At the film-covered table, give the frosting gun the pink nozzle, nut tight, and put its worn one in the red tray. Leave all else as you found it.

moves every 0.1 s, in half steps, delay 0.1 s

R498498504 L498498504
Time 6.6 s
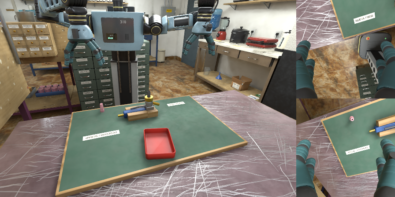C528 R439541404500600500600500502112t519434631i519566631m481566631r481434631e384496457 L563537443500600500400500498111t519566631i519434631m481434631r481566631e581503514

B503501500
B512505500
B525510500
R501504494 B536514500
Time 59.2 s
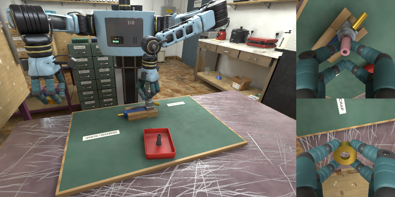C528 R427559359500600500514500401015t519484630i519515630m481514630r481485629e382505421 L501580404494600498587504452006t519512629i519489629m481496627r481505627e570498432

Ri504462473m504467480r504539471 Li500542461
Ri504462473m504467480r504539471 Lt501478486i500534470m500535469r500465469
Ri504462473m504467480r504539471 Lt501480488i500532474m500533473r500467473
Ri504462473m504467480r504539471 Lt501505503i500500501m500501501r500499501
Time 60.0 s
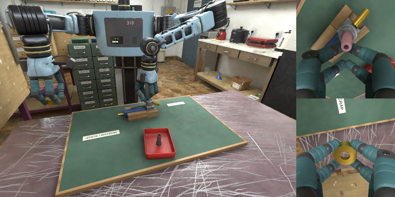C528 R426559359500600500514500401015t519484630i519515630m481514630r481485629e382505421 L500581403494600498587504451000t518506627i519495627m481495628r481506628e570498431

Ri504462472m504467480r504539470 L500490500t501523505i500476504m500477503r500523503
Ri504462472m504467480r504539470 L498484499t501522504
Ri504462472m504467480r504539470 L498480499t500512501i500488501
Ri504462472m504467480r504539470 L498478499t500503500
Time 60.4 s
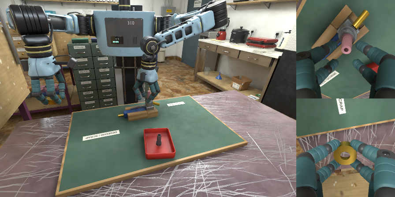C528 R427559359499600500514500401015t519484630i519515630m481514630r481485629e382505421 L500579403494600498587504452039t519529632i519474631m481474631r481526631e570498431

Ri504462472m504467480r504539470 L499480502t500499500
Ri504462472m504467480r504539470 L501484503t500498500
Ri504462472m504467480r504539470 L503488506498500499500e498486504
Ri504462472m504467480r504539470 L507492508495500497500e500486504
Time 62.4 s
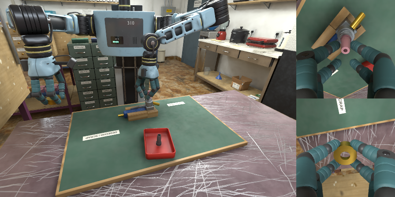C528 R427559359500600500514500401015t519484630i519515630m481514630r481485629e382505421 L501578405496600492587500451013t519514632i519484631m481486631r481514631e571496433

Ri504462472m504467480r504539470 L500500504t500486493i500520491m500519490r500481490
Ri504462472m504467480r504539470 Lt500488494i500517492m500516492r500484492
Ri504462472m504467480r504539470 Lt500486494i500520491m500513493r500487493
Ri504462472m504467480r504539470 Lt500485493i500523489m500515492r500485492
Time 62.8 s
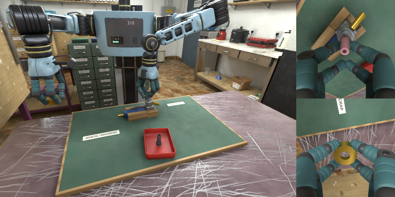C528 R427559359500600500514500401015t519484630i519515630m481514630r481485629e382505421 L501578405496600492587500451009t519512630i519486630m481494627r481506627e571496433

Ri504462472m504467480r504539470 Lt500484492i500525487m500517490r500483490
Ri504462472m504467480r504539470 Lt500483492i500526487m500518490r500482490
Ri504462472m504467480r504539470 Li500526486
Ri504462472m504467480r504539470 Lt500482492i500527486m500519489r500481489
Ri504462472m504467480r504539470 Lt500482491i500527485
Ri504462472m504467480r504539470 Lm500520488r500480488
Ri504462472m504467480r504539470 L499500502i500528485
Ri504462472m504467480r504539470 L500504500
Ri504462472m504467480r504539470 L500506500
Ri504462472m504467480r504539470 L501510503t500481491i500528484m500521487r500479487
Ri504462472m504467480r504539470 L501512503t500479489i500531481m500523485r500476485
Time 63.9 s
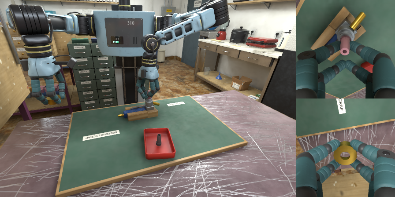C528 R427559359500600500514500401015t519484630i519515630m481514630r481485629e382505421 L501578405496600492587500451008t519511630i519487630m481495627r481505627e571496433

Ri504462472m504467480r504539470 L501514503t500477487i500534478m500526482r500474482
Ri504462472m504467480r504539470 L501516503
Ri504462472m504467480r504539470 L499518502
Ri504462472m504467480r504539470 L499516502t500474485i500535476m500529479r500471479
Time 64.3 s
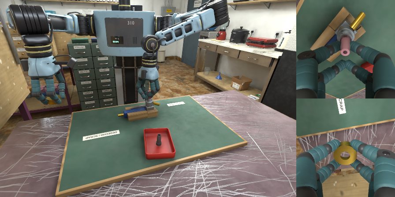C528 R427559359500600500514500401015t519484630i519515630m481514630r481485629e382505421 L501579405496600493587500451007t519512630i519488629m481495627r481505627e571496432

Ri504462472m505467480r504539470 Lt500472483i500538472m500532475r500468475
Ri504462472m505467480r504539470 Lt500469481i500541468m500534471r500466471
Ri504462472m505467480r504539470 Lt500469480i500541467m500535470r500465470
Ri504462472m505467480r504539470 Lm500535469r500465469
Ri504462472m505467480r504539470 L499512502t500483492i500524487m500520487r500480487
Ri504462472m505467480r504539470 L499506502t500500501i500500501m500499500r500501500
Ri504462472m505467480r504539470 L499502502t500502500i500498500m500498500r500502500
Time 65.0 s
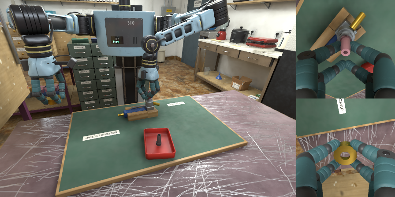C528 R427559359500600500514500401015t519484630i519515630m481514630r481485629e382505421 L501579405496600493587500451008t519512630i519488629m481495628r481506628e570497432

Ri504462472m505467480r504539470 L499498502t500504500i500496500m500496500r500504500
R509498509i504462472m505467480r504539470 L500492504t500511500i500489500m500487501r500513501
R525498521i504462472m505467480r504539470 L500486504t500518501i500481501m500480503r500520503
R549502536i504462472m505467480r504539470 L501480503t500513501i500484501m500481503r500518503
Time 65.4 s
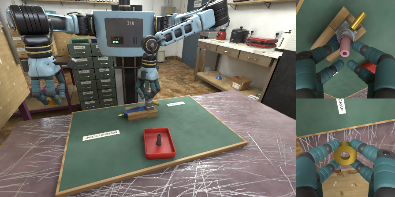C528 R428559360500600500514500401015t519484630i519515630m481514630r481485629e382505421 L501578405496600493587500451030t519524630i519477630m481483629r481517629e571496433

R577504551i504462472m505467480r504539470 L501468503i500492501m500487502r500513502
R597506564500490500500i504462472m505467480r504539470 L506450501m500493501
R611506572501474498500i504462472m505467480r504539470 L514424503r500504500e518470526
R615508577501456498500i504462472m505467480r504539470 L538414505m500498500
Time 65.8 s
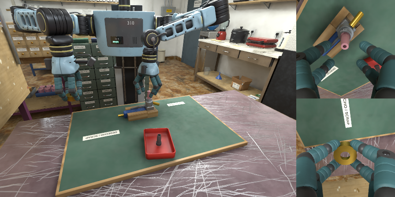C528 R443560369499600500520500402015t519484630i519515630m481514630r481485629e385505420 L502571405496600492587500451045t519530631i519469631m481471631r481529631e573494435

R616508579501444498500i504462472m505467480r504539470 L567418507
R616508579501438498500i504462472m505467481r504539470 L593440509
R619508578501436498500i504462472m505467481r504539470 L612464511
R617508577502434496500i504462472m505467480r504539470 L621486511
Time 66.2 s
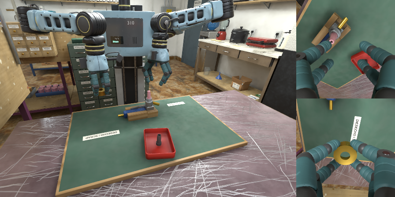C528 R463562383500600500552500415015t519484630i519515630m481515630r481485629e395505416 L516559406495600492587501451045t519530631i519469631m481470631r481530631e584494448

R617508577502434496500i504462472m505467480r504539470 L626498512
R615508577500434496500i504462472m505467480r504539470 L626504512
R615508578499436497500t498519492i504462473m505467481r504538471 L626504512
R611510576499436497500i504462473m505467481r504538471 L626504512
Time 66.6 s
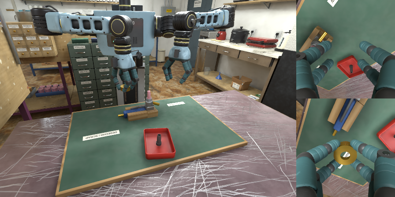C528 R484563396501600500581499442015t519484630i519515630m481515630r481485629e409506414 L537559408494600492587501451044t519530631i519469631m481470631r481530631e595503466

R607512574499438497500i504462473m505467481r504538471 L626504512
R592518561499450497500i504463473m505468481r504538471 L623506512
R566524545501470498500i504463473m505468481r504538471 L617506511
R538524527501488498500i504463473m505468481r504538471 L601504512
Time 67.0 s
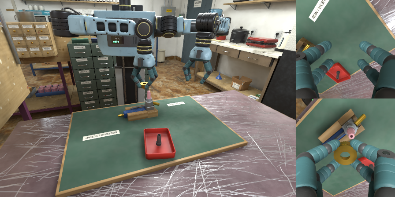C528 R501566407502600500595499470015t519484630i519515630m481515630r481485629e424508416 L559560410494600492587501451044t519530631i519469631m481470631r481530631e598512481

R515514515i504462473m505467481r504538471 L578502508e498528538
Ri504462473m505467481r504538471 L551502507
R498500504i504462473m505467481r504538471
Ri504463473m505468481r504538471 L508500502
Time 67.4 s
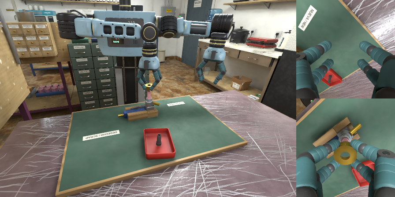C528 R503568409502600501596498471015t519484630i519515630m481515630r481485629e426510416 L570560411495600492587501451044t519530631i519469631m481470631r481530631e598516486

Ri504463473m505468481r504538471
Ri504463473m505468481r504538471
Ri504462473m505467481r504538471
Ri504462473m505467481r504538471
Ri504462473m505467481r504538471
R495498502i504462473m505468481r504538471 L496498503
Ri504463473m505468481r504538471
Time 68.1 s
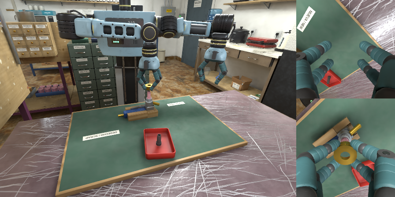C528 R503568409502600501596498471015t519484630i519515630m481515630r481485629e426510416 L570560411496600492587500451044t519530631i519469631m481470631r481530631e598516486

Ri504463473m505468481r504538471
Ri504463473m505468481r504538471
Ri504462473m505467481r504538471
Ri504462473m505467481r504538471
R497500501i504462473m505467481r504538471
R497508501501500498500i504462473m505467481r504538471
R497516501503500499500i504463473m505468481r504538471
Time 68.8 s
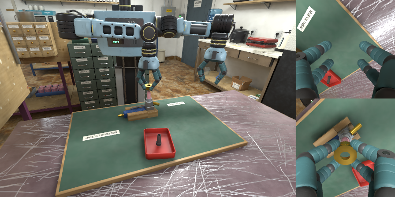C528 R503569409502600501596498471015t519484630i519515630m481515630r481485629e425510416 L570560411496600492587500451044t519530631i519469631m481470631r481530631e598516486

R497522501i504463473m505468481r504538471
R499522502501500498500i504463473m505468481r504538471
R499520502i504462473m505467481r504538471
R498520504i504462473m505467481r504538471
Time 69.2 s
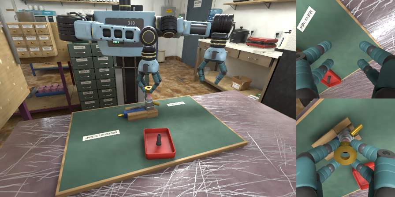C528 R503572409503600502596498471015t519484630i519515630m481515630r481485629e425512416 L570560411496600492587500451044t519530631i519469631m481470631r481530631e598516486

R498522504i504462473m505467481r504538471
R498524504i504462473m505467481r504538471
R499524502i504463473m505468481r504538471
R499524502i504463473m505468481r504538471
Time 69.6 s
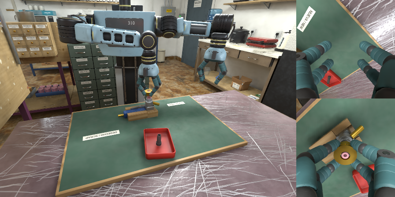C528 R503577409503600502596498471015t519484630i519515630m481515630r481485629e426514416 L570560411496600492587500451044t519530631i519469631m481470631r481530631e598516486

R499522502i504463473m505468481r504538471
R498520504i504462473m505467481r504538471
R499514502i504462473m505467481r504538471
R499512502i504462473m505467481r504538471
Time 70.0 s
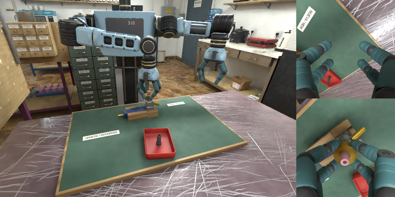C528 R503581409503600502596498471015t519484630i519515630m481515630r481485629e426516416 L570560411496600492587500451044t519530631i519469631m481470631r481530631e598516486

Ri504462473m505467481r504538471
R497504501500508500500i504462473m505468481r504538471
R497502501502548501500i504463473m505468481r504538471
R497502501502596501500i504463473m505468481r504538471
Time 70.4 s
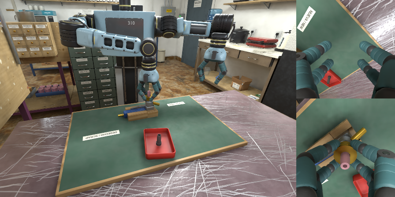C528 R503582409503600502595498468015t519484630i519515630m481515630r481485629e426516416 L570560411496600492587500451044t519530631i519469631m481470631r481530631e598516486

R497502501504630502500i504462473m505467481r504538471
R496502503504644502500i504462472m505467480r504538471
R496502503504648502500i504462472m505467480r504538471
R496502503502642501500i504462472m505467480r504538471e503492499
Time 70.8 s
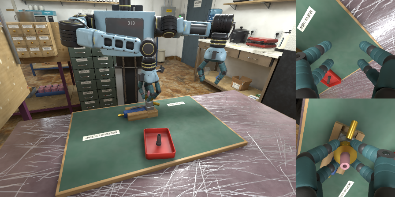C528 R503582409504600502549500413015t519484630i519515630m481515630r481485629e426516416 L570560411496600492587500451044t519530631i519469631m481470631r481530631e598516486

R496502503502616501500i504462473m505467481r504538471
R497502501502584501500i504462472m505467480r504538470
R499502502502560501500i504462472m505467480r504538471
R499502502502552501500i504462472m505467480r504538471
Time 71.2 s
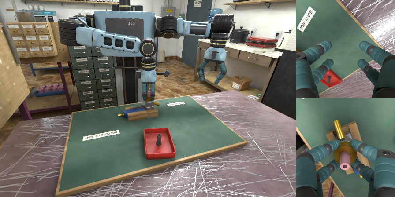C528 R503582409504600501485502401015t519484630i519515630m481515630r481485629e426515416 L570560411496600492587500451044t519530631i519469631m481470631r481530631e598516486

R499502502500550500500i504462472m505467480r504539471
R497502501500556500500t498520491i504462471m505467479r504539470
R497502501502582501500i504462471m505467479r504539470
R497502501504612502500i504462472m505467480r504539470
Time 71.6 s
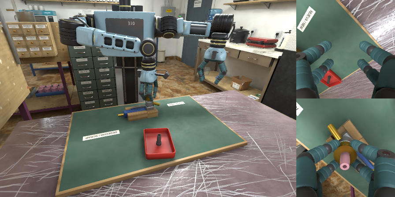C528 R503582409504600500455502411015t519484630i519515630m481514630r481485629e426515416 L570560411496600492587500451044t519530631i519469631m481470631r481530631e598516486

R497502501504636502500t498521491i504461471m505466479r504539469
R499502502504646502500i504461471m505466479r504540469
R499502502504648502500i504461471m505466479r504540469
R499502502504648502500i504461471m505466479r504540469
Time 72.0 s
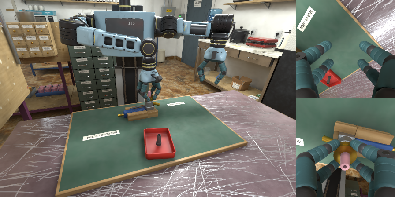C528 R503582409503600500405503469015t519484630i519515630m481514630r481485629e427515416 L570560411496600492587500451044t519530631i519469631m481470631r481530631e598516486

R497502501504648502500i504462471m505466479r504539469
R497502501504648502500t498520491i504462471m505466479r504539469
R497502501504648502500i504462471m505466479r504539469
R497502501504648502500i504462471m505466479r504539469
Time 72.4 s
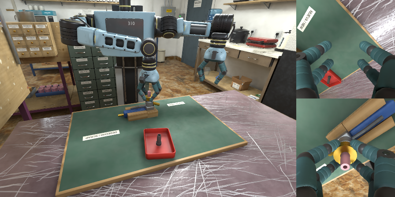C528 R503582409502600501415502553015t519484630i519515630m481515630r481485629e427515416 L570560411496600492587500451044t519530631i519469631m481470631r481530631e598516486

R499502502504648502500i504461471m505466479r504539469
R499502502504648502500t498521491i504461470m505465478r504540469
R499502502504648502500i504461470m505465478r504540469e499510502
R497502501504642502500i504461470m505465478r504540469
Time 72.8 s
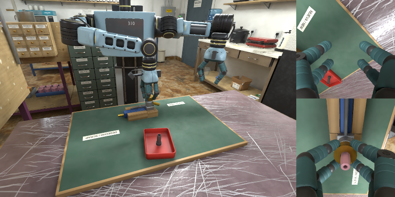C528 R503582409502600501487499599015t519484630i519515630m481514630r481485629e427515416 L570560411496600492587500451044t519530631i519469631m481470631r481530631e598516486

R497502501502614501500i504461471m505466479r504539469
R497502501502584501500i504461471m505466479r504539469
R497502501502560501500i504461471m505466479r504539470
R497502501503552499500t498520491i504461471m505466479r504539470
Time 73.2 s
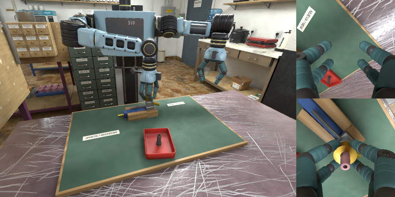C528 R503582409502600502550498587015t519484630i519515630m481514630r481485629e427516416 L570560411496600492587500451044t519530631i519469631m481470631r481530631e598516486

R497502501500550500500i504461471m505466479r504539470
R497502501500556500500i504461471m505466479r504539470
R497502501502582501500t498521491i504461471m505466479r504539470
R497502501503606499500i504461470m505466478r504540469
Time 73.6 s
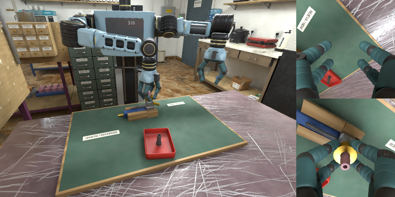C528 R503582409502600502574497567015t519484630i519515630m481514630r481485629e427516416 L570560411496600492587500451044t519530631i519469631m481470631r481530631e598516486

R497502501503588499500i504461471m505466479r504540469
Ri504461471m505466479r504539470
Ri504461471m505466479r504539470
R497502501500504500500i504461471m505466479r504539470
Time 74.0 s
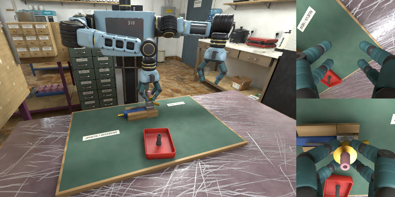C528 R503582409503600502596497528015t519484630i519515630m481514630r481485629e426517416 L570560411496600492587500451044t519530631i519469631m481470631r481530631e598516486

Rt498520491i504462471m505466479r504539470
Ri504462471m505466479r504539470
R497498501i504462471m505466479r504539470
Ri504462471m505466479r504539470
Ri504461471m505466479r504539470
Ri504461471m505466479r504539470
Rt499518493i504465477m504470483r504535476
R499500502500498500500t499508498i502484493m502487495r502517493
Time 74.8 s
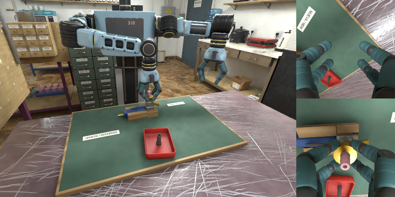C528 R503582409503600502596497528015t519484630i519515630m481514630r481485629e426517416 L570560411496600492587500451044t519530631i519469631m481470631r481530631e598516486

R496502503t500499500i500501500m500501500r500499500
R496502503500494500500t500497500i500503500m500503500r500497500
R496502503500488500500t500495500i500504500m500504500r500496500
R499502502498452499500t499492500i500508500m500509500r500492500
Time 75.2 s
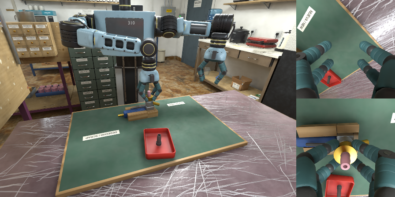C528 R503582409503600502595497530021t519481630i519519630m481518630r481481630e426517416 L570560411496600492587500451044t519530631i519469631m481470631r481530631e598516486

R499500502497412496500t499491501i500509501m500510501r500491501
R499500502497378496500t499495501r500494501
R496498503497366496500t500498501i500503501m500504501
R498500504496362498500m500501500
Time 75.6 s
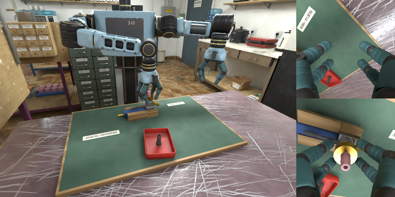C528 R503583409503600503568496573038t518473631i519527631m481527631r481474630e426517416 L570560411496600492587500451044t519530631i519469631m481470631r481530631e598516486

R498498504497360496500
R499500502497360496500
R497498501497360496500
R497500501497362496500
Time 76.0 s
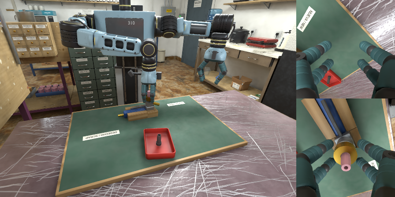C528 R503583409503600503491497600038t519473631i519527631m481527631r481473631e427517416 L570560411496600492587500451044t519530631i519469631m481470631r481530631e598516486

R498498504497362496500
R498498504497360496500
R498498504496360495500
R497500501496360495500
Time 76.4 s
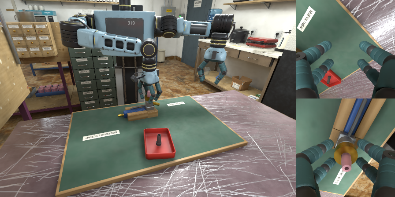C528 R503582409502600503420500560038t519473631i519527631m481527631r481473631e427517416 L570560411496600492587500451044t519530631i519469631m481470631r481530631e598516486

R497500501497362496500
R497498501497362496500
R499498502497362496500
R499498502497360496500
